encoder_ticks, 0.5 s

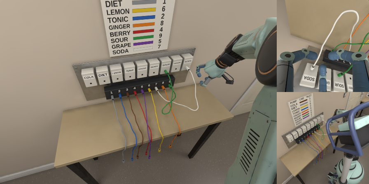R joints 39 19 92 28 47 -134, 492 -306 1071, 40 1 -91, 15 99 8, 30, tips 0 -23 133, 20 11 133, -20 11 133. Torso joints 262. Base. Camera 52 187 1515, 69 -20 -69, -28 -96 0
2486,2264,3093,2366,2578,521,30,0,-23,133,20,11,133,-20,11,133,262,0,0,2048

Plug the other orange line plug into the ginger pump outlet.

2602,2189,3304,2415,2593,690,30,0,-23,133,19,12,132,-20,11,133,262,0,0,2048
